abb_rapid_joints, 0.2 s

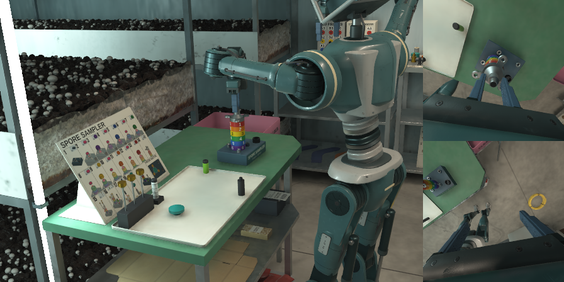R joints -9 126 35 105 -49 99 -147, 354 -325 1315, 0 0 -100, 0 -100 0, 110. L joints 99 19 -101 81 -81 83 92, 511 63 1079, 0 0 -100, 53 -85 0, 33. Torso joints 502. Base. Camera -866 1485 1653, 69 -64 -34, -69 -72 -6
T_ROB_R: MoveAbsJ [-9.5,126.4,34.6,105.0,-49.0,98.9,-147.4], vmax, fine, tool0;
T_ROB_R: g_MoveTo 110.0;
T_ROB_L: MoveAbsJ [98.9,19.2,-101.2,81.1,-80.5,83.2,92.2], vmax, fine, tool0;
T_ROB_L: g_MoveTo 33.0;
Set_torso [501.7];
Set_base [0.0,0.0,0.0];

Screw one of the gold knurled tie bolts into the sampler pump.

T_ROB_R: MoveAbsJ [-9.5,126.5,34.7,105.0,-48.9,98.8,-147.3], vmax, fine, tool0;
T_ROB_L: MoveAbsJ [101.3,22.7,-100.2,83.7,-79.1,85.5,92.4], vmax, fine, tool0;
Set_base [-0.1,0.1,0.0];
